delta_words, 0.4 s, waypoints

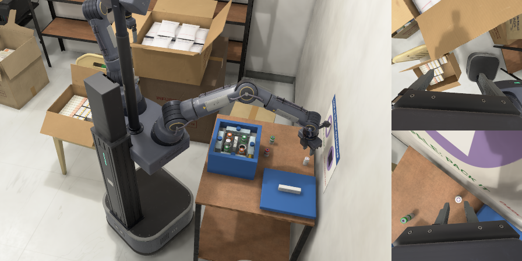R 570 1329 1177, 19 97 12, 50 1 -86, 35. L -358 1144 1859, 0 100 0, 71 0 -71, 110. Base. Camera 1436, 2 72 70, 100 -2 0

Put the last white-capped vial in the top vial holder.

R right 10 down 24 near 1 tipright 1 L right 0 B500500500
